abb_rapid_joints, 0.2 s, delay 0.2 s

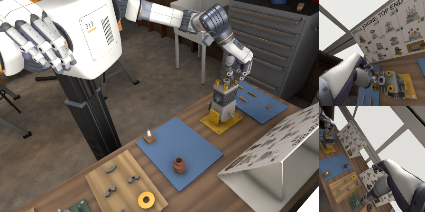R joints 51 117 2 129 -59 86 -145, 292 -345 494, 0 0 -100, 100 0 0, 96, tips 15 -12 123, 21 106 124, 4 106 125, -13 107 122, -28 104 102. L joints 65 27 -57 99 40 -89 50, 617 87 219, 0 0 -100, -99 10 0, 4, tips 15 -32 124, 16 -59 126, 6 -44 74, -10 -40 66, -21 -39 59. Torso joints 801. Base. Camera 659 -577 668, -37 65 -67, 91 41 -10
T_ROB_R: MoveAbsJ [50.7,116.8,2.0,128.8,-59.5,86.2,-145.0], vmax, fine, tool0;
T_ROB_R: g_MoveTo 96.0;
T_ROB_R: Set_thumb [14.9,-12.0,123.1];
T_ROB_R: Set_index [21.1,105.6,124.2];
T_ROB_R: Set_middle [3.9,106.3,125.3];
T_ROB_R: Set_ring [-12.5,106.7,121.6];
T_ROB_R: Set_little [-28.1,104.4,102.2];
T_ROB_L: MoveAbsJ [64.8,27.3,-57.4,99.0,39.9,-89.2,49.6], vmax, fine, tool0;
T_ROB_L: g_MoveTo 4.2;
T_ROB_L: Set_thumb [14.7,-32.4,124.4];
T_ROB_L: Set_index [15.5,-59.3,126.1];
T_ROB_L: Set_middle [6.2,-43.9,73.9];
T_ROB_L: Set_ring [-9.9,-40.4,65.8];
T_ROB_L: Set_little [-21.1,-39.4,59.3];
Set_torso [801.2];
Set_base [0.0,0.0,0.0];

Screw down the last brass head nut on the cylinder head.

T_ROB_R: MoveAbsJ [50.6,116.8,2.2,128.8,-59.4,86.1,-145.0], vmax, fine, tool0;
T_ROB_L: MoveAbsJ [64.3,30.5,-55.7,97.5,50.5,-80.0,30.0], vmax, fine, tool0;
T_ROB_L: g_MoveTo 0.0;
T_ROB_L: Set_thumb [16.5,-47.0,119.9];
T_ROB_L: Set_index [17.9,-44.6,120.5];
T_ROB_L: Set_middle [6.2,-43.9,70.9];
T_ROB_L: Set_ring [-9.9,-40.4,62.8];
T_ROB_L: Set_little [-21.1,-39.4,56.3];
